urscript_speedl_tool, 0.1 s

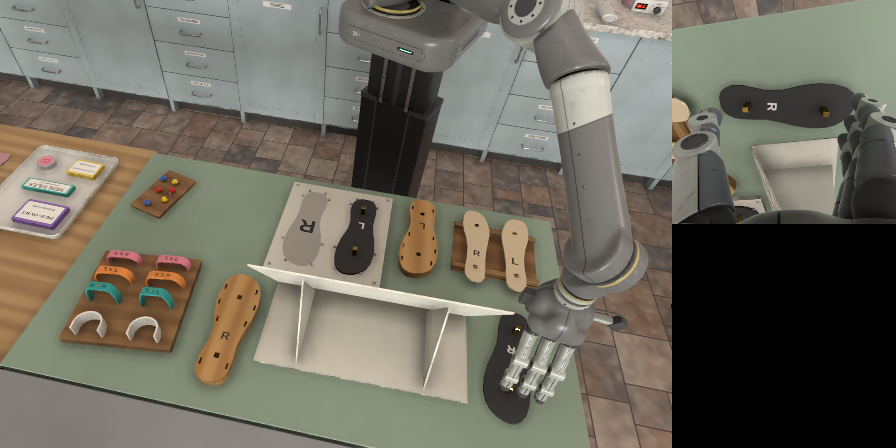R 413 767 394, 0 100 1, -35 1 -94, 152, tips 0 -92 176, 30 91 178, 0 91 178, -30 90 178. Base. Camera 847, 4 75 66, 100 -6 0

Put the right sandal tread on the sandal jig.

speedl(in_tool([-0.017, 0.021, 0.036, 0.00, 0.00, 0.00]), a=5)
rq_move(0)
set_thumb([0.000, 0.000, 0.000])
set_index([0.000, 0.000, 0.000])
set_middle([0.000, 0.000, 0.000])
set_ring([0.000, 0.000, 0.000])
set_base([0.000, 0.000, 0.00])
